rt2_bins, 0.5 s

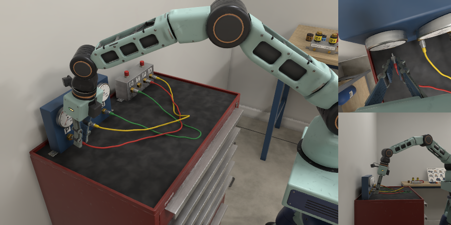R 689 240 56, 26 0 -97, 0 -100 0, 13. Base. Camera 100 759 646, 40 -73 -55, -88 -48 0

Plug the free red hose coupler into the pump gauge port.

0 144 126 128 128 128 128 254 128 128 128
